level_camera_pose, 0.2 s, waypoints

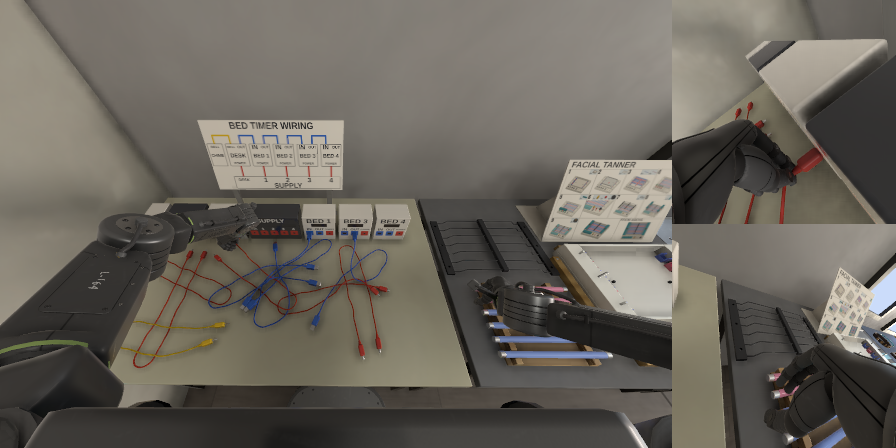R 379 572 230, -10 99 10, 71 0 71, 27, tips 13 19 104, 17 59 105, 3 59 105, -11 59 102, -23 62 91. L -364 663 467, 0 99 13, 100 0 -3, 0, tips 11 -36 105, 17 -44 106, 3 -41 106, -11 -38 103, -23 -40 91. Base. Head 0 50. Camera 706, 0 77 64, 100 0 0
R595643307490599510571500571027t500500500i500500500m500500500r500500500l500500500 L409666367500599513600500497000t500500500i500500500m500500500r500500500l500500500 B500500500 E500500

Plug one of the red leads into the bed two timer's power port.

R595643308491599510571500571028i500501500l500499500 L409666370500599514600500497000t503478491i499512495m501507496
